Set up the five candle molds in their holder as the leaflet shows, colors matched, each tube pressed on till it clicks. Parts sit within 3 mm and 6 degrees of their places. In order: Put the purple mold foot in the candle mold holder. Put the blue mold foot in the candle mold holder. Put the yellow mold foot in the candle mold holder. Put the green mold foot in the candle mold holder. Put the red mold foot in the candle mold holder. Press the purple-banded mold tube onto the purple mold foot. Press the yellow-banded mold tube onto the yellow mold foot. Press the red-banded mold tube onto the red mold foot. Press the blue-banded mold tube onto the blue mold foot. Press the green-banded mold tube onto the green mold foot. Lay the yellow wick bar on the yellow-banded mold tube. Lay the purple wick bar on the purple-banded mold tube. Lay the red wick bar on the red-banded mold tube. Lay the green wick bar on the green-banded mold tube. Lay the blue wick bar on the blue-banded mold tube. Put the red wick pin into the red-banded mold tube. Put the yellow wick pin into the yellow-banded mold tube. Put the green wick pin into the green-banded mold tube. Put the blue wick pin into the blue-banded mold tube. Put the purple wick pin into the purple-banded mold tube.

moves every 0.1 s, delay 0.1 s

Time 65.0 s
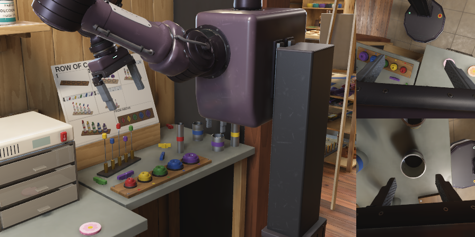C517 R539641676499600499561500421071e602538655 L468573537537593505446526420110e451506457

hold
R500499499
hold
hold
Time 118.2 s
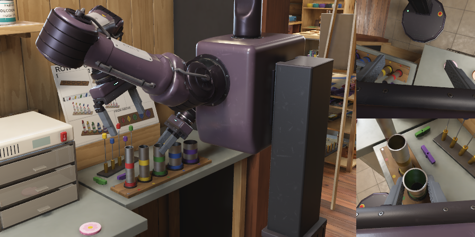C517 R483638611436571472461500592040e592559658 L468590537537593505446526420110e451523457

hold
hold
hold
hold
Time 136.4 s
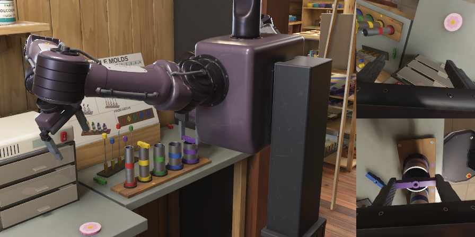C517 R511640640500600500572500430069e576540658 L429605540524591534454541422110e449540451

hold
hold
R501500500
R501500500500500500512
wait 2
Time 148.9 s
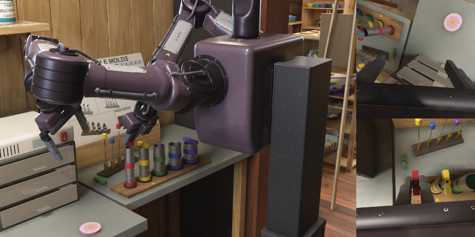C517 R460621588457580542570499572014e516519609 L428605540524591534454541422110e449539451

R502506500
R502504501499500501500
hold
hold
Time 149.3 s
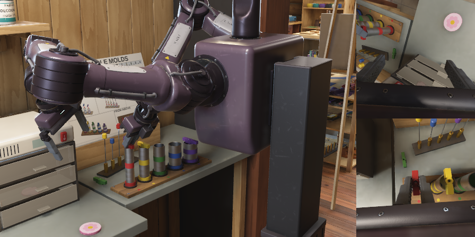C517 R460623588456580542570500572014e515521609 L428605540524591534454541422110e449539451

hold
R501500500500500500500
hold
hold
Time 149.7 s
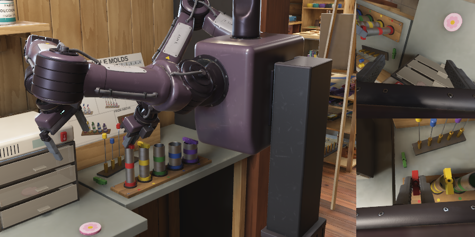C517 R460623588456580542569500572014e515521609 L428605540524591534454541422110e449539451

hold
hold
R502499500
hold
hold
hold
R501499500500500500512
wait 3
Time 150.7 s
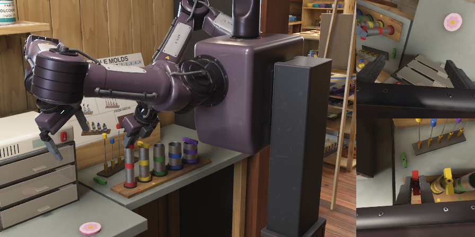C517 R460623588456580542569500572014e515521609 L428605540524591534454541422110e449539451

hold
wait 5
R503500500
hold
hold
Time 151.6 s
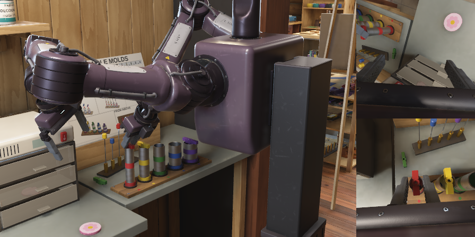C517 R460624588456580542570500572026e515521609 L428605540524591534454541422110e449539451

R500488501499500499507
R496478503498499498500
R483480509496499496500
R470490514494498494500
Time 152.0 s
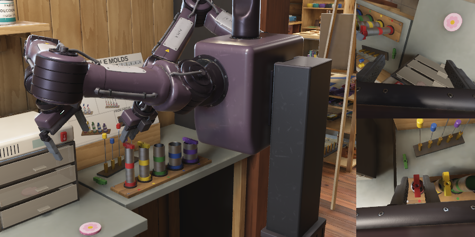C517 R458618588458582540569500573026e517518611 L428605540524591534454541422110e449539451

R462501517493498492500
R461511518493498492500
R466522515493497493500
R473531512493497493500e485527495
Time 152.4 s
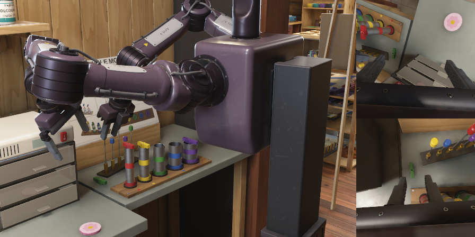C517 R441620596467590530567499574033e517522615 L428605540524591534454541422110e449539451

R481539508493498493500e484530492
R488543505494498494500e485535494
R495544502494497494500e487541498
R499542501494498494500e489540496
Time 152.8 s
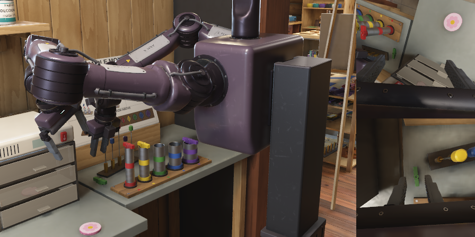C517 R433638599477595520564500577033e511535613 L428605540524591534454541422110e449540451

R501534500495499495500e492536495
R502524499497499496500e495528496
R503513499498499498500
hold
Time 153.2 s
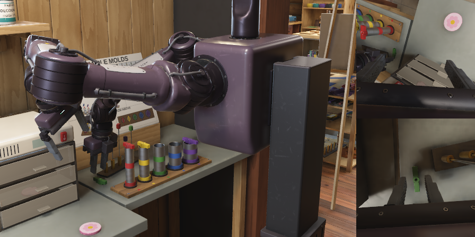C517 R433651599484598513562500578033e508550613 L428605540524591534454541422110e449540451

hold
hold
R502508499
R503516499
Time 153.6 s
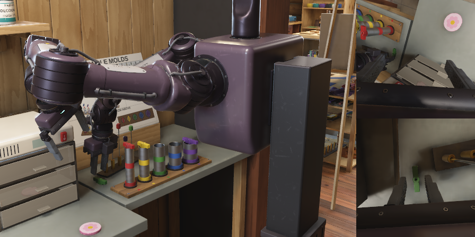C517 R433652599484598513562500578033e508551613 L429605540524591534454541422110e449540451

R503519499501500501500e497518496
R502516500e499521498
R503509500500500500500
hold
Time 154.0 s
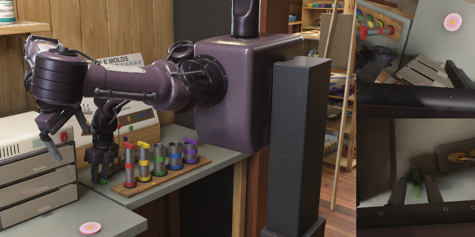C517 R433660599484598513562500578033e507557612 L428605540524591534454541422110e449539451

hold
hold
R501499500500500500467
hold
hold
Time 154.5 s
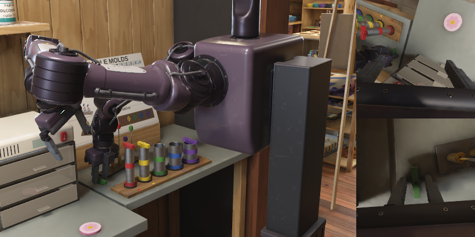C517 R433660599484598513562500578033e507558612 L428605540524591534454541422110e449540451

hold
hold
hold
hold
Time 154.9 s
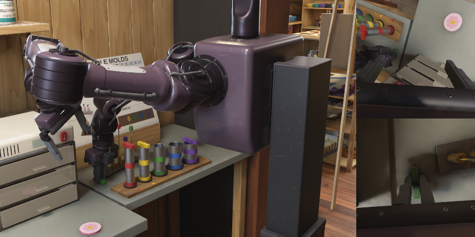C517 R433660599484598513562500578014e507558612 L428605540524591534454541422110e449540451

hold
R502483500
R503466500
R505454502
R509449502500501500500
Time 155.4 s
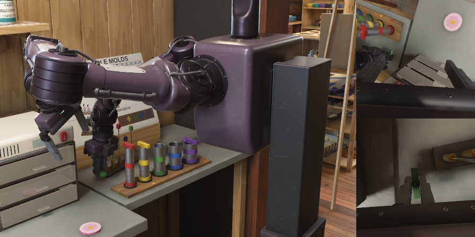C517 R433651599483598513562500578014e508554614 L428605540524591534454541422110e449540451

R515447503500502500500
R523450505500502500500
R533457508500502500500e521469522
R541464511500502499500e527465522
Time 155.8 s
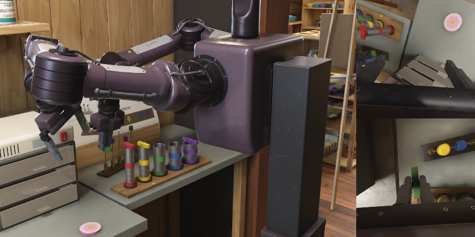C517 R440629600483598514564500577014e514540622 L428605540524591534454541422110e449540451

R548474513500503499500e531471524
R552483513e534476525
R555491513499502499500e536479523
R555498514499503499500e536487523
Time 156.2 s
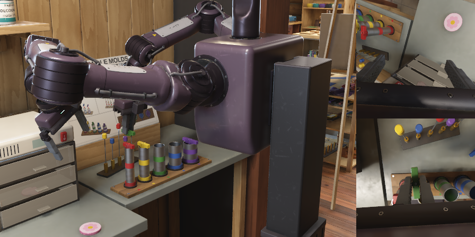C517 R461618606483598515566500575014e528527634 L429605540524591534454541422110e449540451

R553508513500503499500
R547516512
R532522508500502499500
R516523503
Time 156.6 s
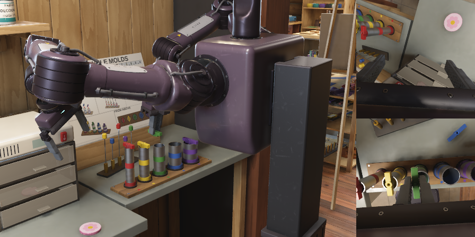C517 R482623612485598515569500573014e543524644 L429605540524591534454541422110e449540451

R506515501
hold
hold
hold
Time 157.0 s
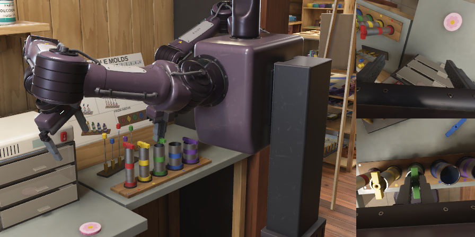C517 R484628612486598515570499572014e543528646 L428606540524591534454541422110e449540451

hold
hold
R500502500
R499505500
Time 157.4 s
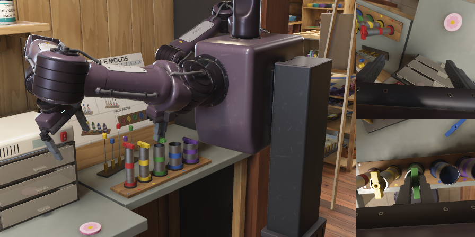C517 R484628612485598515570499572014e544528646 L429605540524591534454541422110e449540451

R500507500
R501507500
R501506500
R501505500
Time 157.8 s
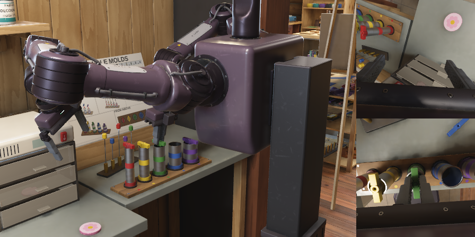C517 R483631612486598515570499572014e542529646 L428605540524591534454541422110e449540451

R502503500500500501500
hold
hold
hold
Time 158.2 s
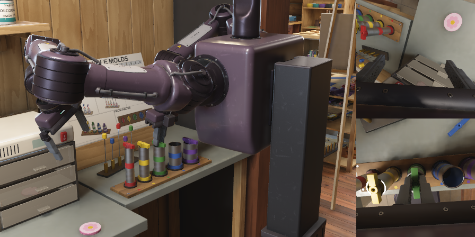C517 R483632612485598515570500572014e542530646 L429605540524591534454541422110e449540451

R501501500499500500512
hold
hold
hold
hold
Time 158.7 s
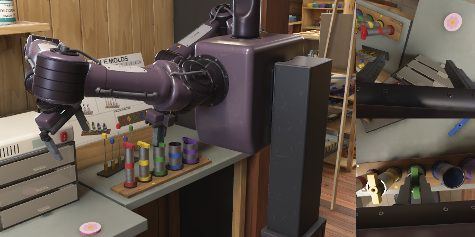C517 R483632612485598514570500572018e542530646 L429605540524591534454541422110e449540451

R502499500
hold
hold
R501486503500498500540
R502474508499495499540
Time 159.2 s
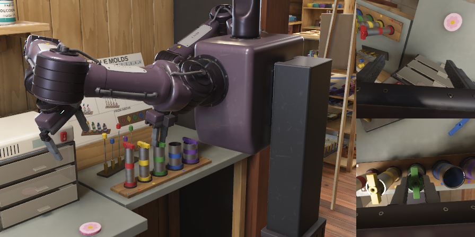C517 R483632612485598514569500572026e542530646 L428605540524591534454541422110e449540451

R503476524498491498540e524488506
R503486540498487497540e528493509
R503496549497485496540
R504503550497485495539
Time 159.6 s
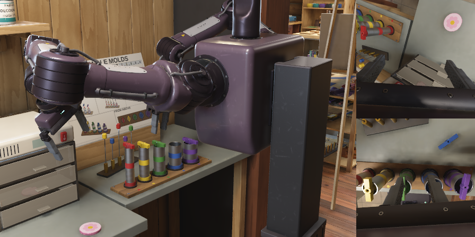C517 R484623624487599510557500582050e552526649 L429605540524591534454541422110e449540451

R503510549498485496500
R503516546498485496500
R504526539499485496500e495520506
R503535532499485496500e491529507
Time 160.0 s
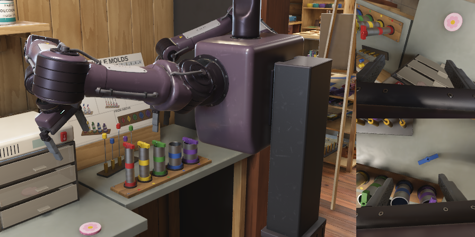C517 R484629646492600503537500593082e558529652 L428605540524591534454541422110e449540451

R503542522499485496500e485531504
R503543513499486496500e480527500
R502536506500489497500e483523499
R502527501500492498500e487522499
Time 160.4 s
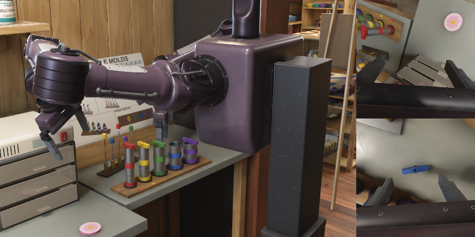C517 R485647654499600500516500599082e553541654 L428605540524591534454541422110e449540451

R502514499e492514499
R502503499501499500500e496504499
Re497501499
hold
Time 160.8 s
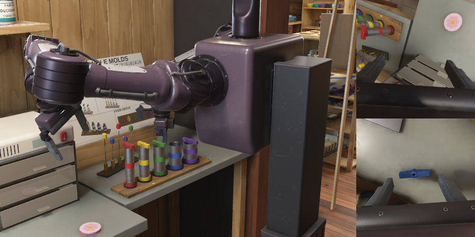C517 R485653654500600501511499599082e550546654 L429605540524591534454541422110e449540451

R501501500
R500509500499500500500
R500518498499499501500
R501521498
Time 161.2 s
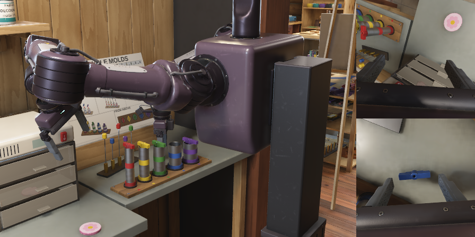C517 R485655654500600500511500599082e550547654 L429605540524591534454541422110e449540451

R502518499
R501510500500500500500
hold
hold
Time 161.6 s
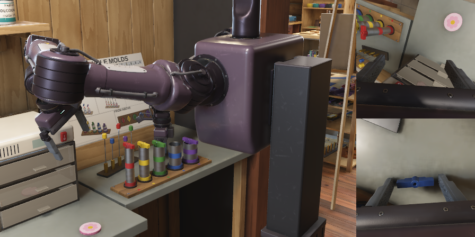C517 R485662654500600500510500599082e548551654 L428605540524591534454541422110e449540451

hold
R502499500500500500460
R501499500500500500460
R501500500500500500460
R501500500500500500460
R502499500500500500460
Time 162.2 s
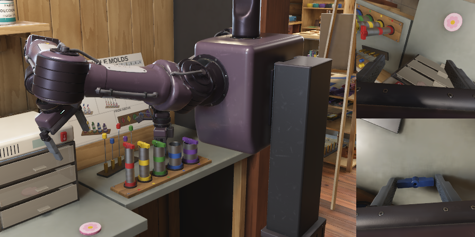C517 R485662654500600500510500599064e548551654 L428605540524591534454541422110e449540451

R502499500500500500490
R501500500500500501490
R501500500500500501490
R502499500500500500500
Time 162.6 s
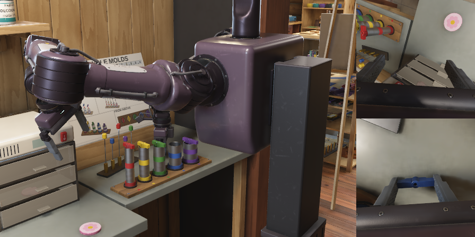C517 R485662654500600500510500599063e548551654 L428605540524591534454541422110e449540451

hold
hold
R501500499
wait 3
R501485500500495500500
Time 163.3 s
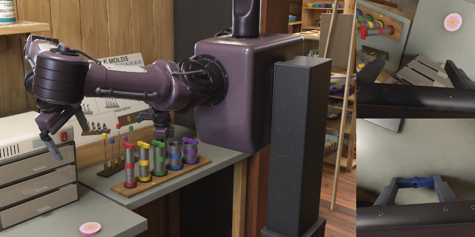C517 R485662654500600500510500599063e548551654 L429605540524591534454541422110e449540451

R502470499500489500500
R502462498500485500500
R504461496500482500500
R505461493500481500500
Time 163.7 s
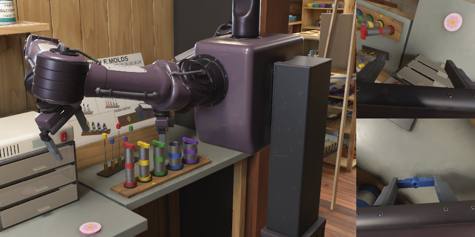C517 R485649653500600500492500600063e551545654 L429605540524591534454541422110e449540451

R506463489500482500500
R508467483500482500500
R511473477500482499500e506480496
R514482471500482499500
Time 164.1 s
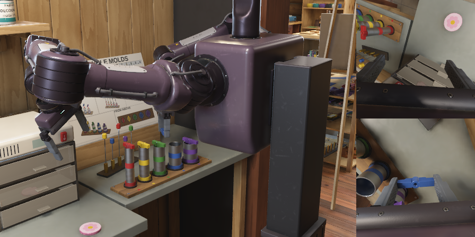C517 R488634647499600500465499594063e556535654 L428605540524591534454541422110e449540451

R515490466499482500500
R516496464499481500500
R516501466500482500500
R514506471500484500500
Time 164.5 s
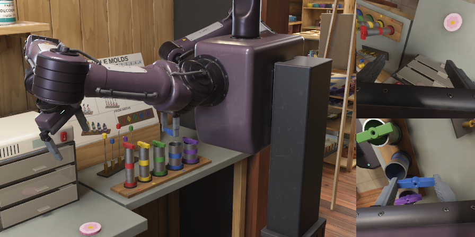C517 R494630632500600500440500580063e559530653 L429605540524591534454541422110e449540451

R511508477499487500500
R506506487499493500500
R503502496
R502500500500500500500
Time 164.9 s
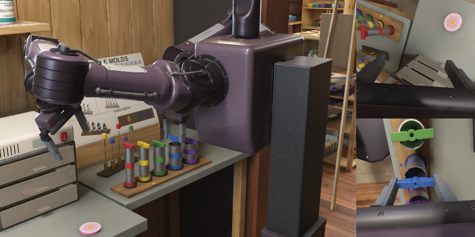C517 R497633624500600500428500570063e558531653 L428605540524591534454541422110e449540451

hold
hold
R501502500500499500500
R501505501
R501506501
